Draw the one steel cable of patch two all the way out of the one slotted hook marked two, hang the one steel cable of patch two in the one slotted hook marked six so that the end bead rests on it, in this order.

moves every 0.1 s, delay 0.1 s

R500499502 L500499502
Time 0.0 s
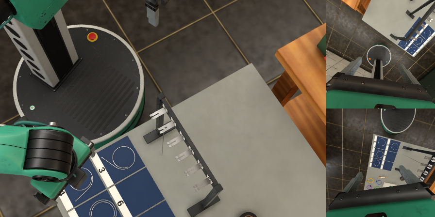C572 R460740287500600501559500581110e369674298 L511726378500600500441500419110e558687458

R501500503501502500500
R503502505503505500500
R505506508506509500500
R508509511509514499500
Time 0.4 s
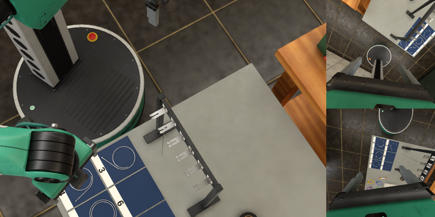C572 R461741288500600504563497578110e370674298 L511726378500600500441500419110e558687458

R511512514512518499500
R513513515514520499487
R514513516514520499500
R514513516514521499484
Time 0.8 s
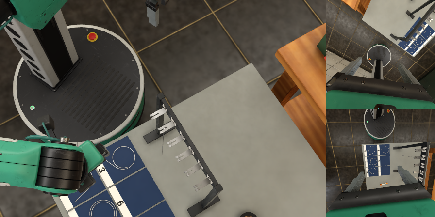C572 R466747293504598521581484557097e373676295 L511726378500600500441500419110e558687458

R514513516515521499500
R514513515515521499485
R514513514515522499500
R514514515515522499486
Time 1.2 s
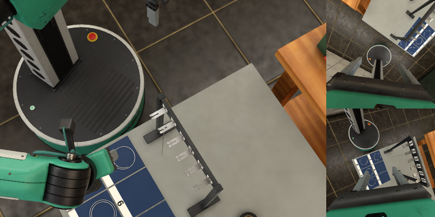C572 R473753299514591539593475525069e375679292 L511726378500600500441500419110e558686458

R515513515514521499500
R515513514514521499486e503509494
R515513514514521499500
R515513513514521499486
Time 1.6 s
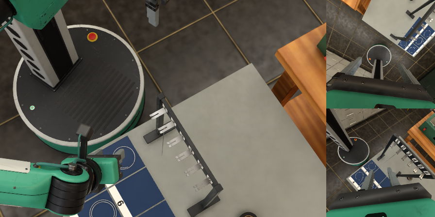C572 R479759304529581550595472489041e376684289 L511726378500600500441500419110e558687458

R515512512514522499500
R515513512515522499496
R515513512515521499500
R515513512514521499500
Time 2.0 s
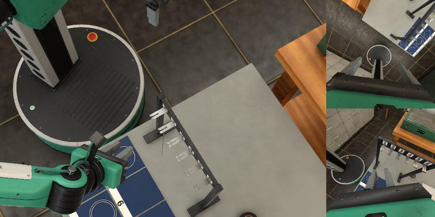C572 R486765309547569555586478454023e375689286 L511726378500600500441500419110e558687458

R515513511514521499500
R515513511514521499500
R514513510513521499500
R512512508512519499500
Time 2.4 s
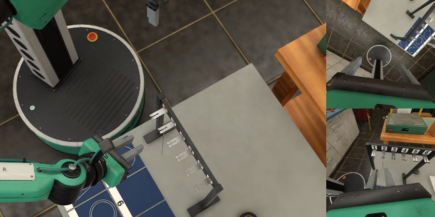C572 R493770312564558551568490427023e375696283 L511726378500600500441500419110e558687458

R509510507510515499500
R506507505507511499500
R504503503504506499500
hold
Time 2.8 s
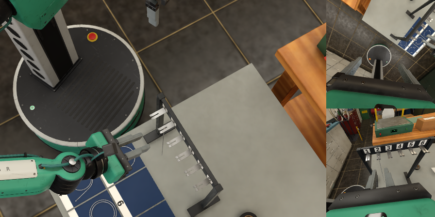C572 R496775314574551544551500414023e375702281 L511726378500600500441500419110e558687458

R500499502
hold
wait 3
R499498503500501500500
hold
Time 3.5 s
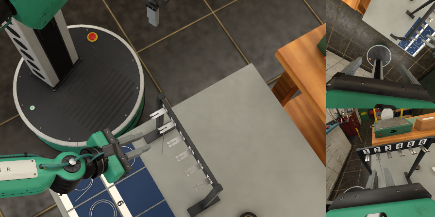C572 R497775315575550544551500414023e375703280 L511726378500600500441500419110e558687458

hold
hold
hold
R505505505
R511511510
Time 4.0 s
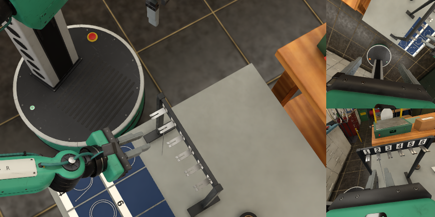C572 R497775315575550544550500414023e374703280 L511726378500600500441500419110e558687458

R519517515
R524518518
R523514518
R520508515
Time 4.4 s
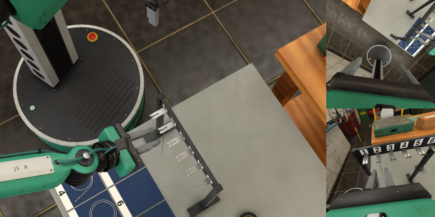C572 R504781320575550544550500414023e385707277 L511726378500600500441500419110e558687458

R514502511 L498499502
R508499508
R503498504
hold
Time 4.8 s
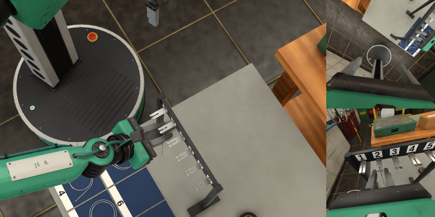C572 R511783324575550543550500413023e393709276 L511726378500600500441500419110e558686458

R500499501
R500499502500500500478
hold
hold
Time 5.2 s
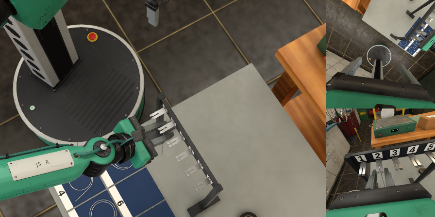C572 R511783324575550543550500413012e394709276 L511726378500600500441500419110e558686458

hold
R499499501
hold
hold
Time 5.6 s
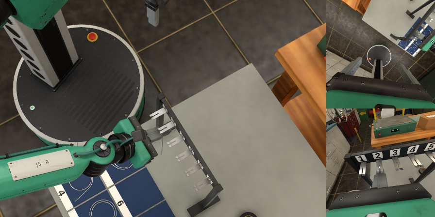C572 R511783324575550543550500413000e394709276 L511726378500600500441500419110e558687458

hold
hold
R500497501
R499495500
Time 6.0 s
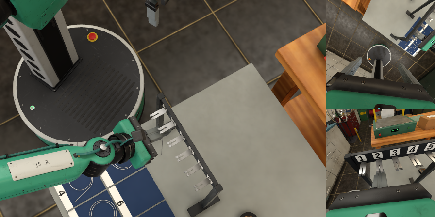C572 R511783324575550543550500413000e394709276 L511726378500600500441500419110e558687458

R497494499
R494495497
R491497496
R489499494
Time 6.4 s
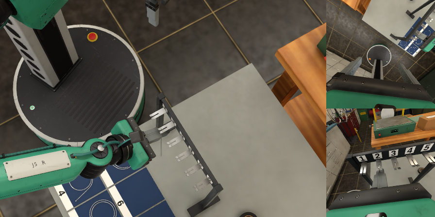C572 R509782322575550543550500413000e392708276 L511726378500600500441500419110e558687458

R491499490
R495499485
R503499479
R511499474e508501499
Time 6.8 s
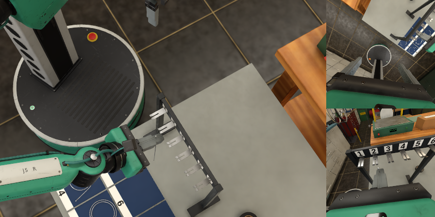C572 R506782317575550543550500413000e387708277 L511726378500600500441500419110e558687458

R518499468
R523499465
R525499464
R525499464e527502499
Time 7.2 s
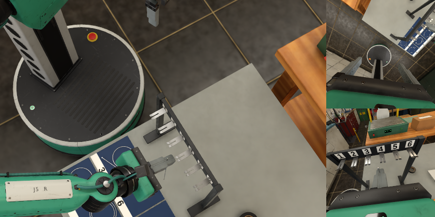C572 R514782302575550544550500414000e391709276 L511726378500600500441500419110e558687458

R524499468e528500500
R522499473e529499501
R517499481e524498502
R512498488499500499500e518498502
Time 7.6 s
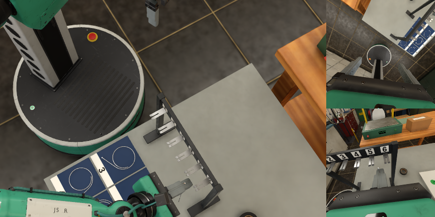C572 R524782289575550544550500414000e401709276 L511726378500600500441500419110e558686458

R505498495
hold
hold
R500499502
